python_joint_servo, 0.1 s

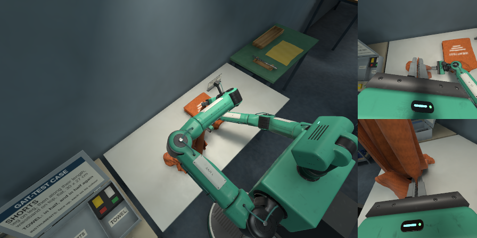R joints 41 21 -54 48 -58 64 -103, 658 -85 937, 0 93 -38, 100 0 0, 4. L joints 103 5 -92 97 -122 100 73, 620 -69 1368, 69 19 -70, -12 -93 -36, 4. Torso joints 879. Base. Camera 182 487 2240, 44 -36 -82, -68 -73 -4
right.servo_j([0.713, 0.370, -0.938, 0.841, -1.020, 1.126, -1.793])
right.gripper.move(0.004)
left.servo_j([1.789, 0.085, -1.600, 1.691, -2.127, 1.752, 1.275])
left.gripper.move(0.004)
torso.move(0.879)
base.move(0.000, 0.000, 0.000)

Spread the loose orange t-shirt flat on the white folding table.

right.servo_j([0.706, 0.395, -0.936, 0.878, -1.019, 1.124, -1.777])
right.gripper.move(0.000)
left.servo_j([1.770, 0.115, -1.617, 1.731, -2.145, 1.745, 1.296])
left.gripper.move(0.000)
